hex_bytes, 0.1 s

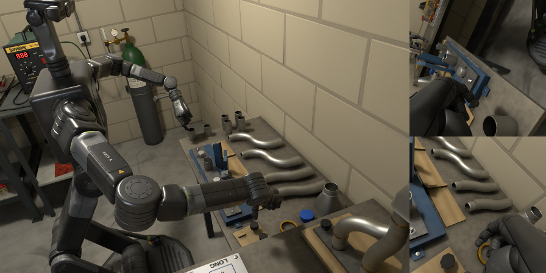R 78 755 712, -15 99 7, 61 3 79, 26, tips 15 18 124, 15 75 126, 6 43 74, -10 40 66, -22 39 60. L -196 785 1365, 34 94 2, -5 -1 100, 36, tips 15 -12 124, 15 -82 125, 6 -44 74, -10 -40 66, -21 -39 60. Base. Camera 876, -7 53 84, 99 13 0

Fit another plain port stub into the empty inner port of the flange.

7B67B587080079478CB968008008008008008008008008008008008008008008008008008008008008009EA800800800800800800800800800800800800800800800800800800
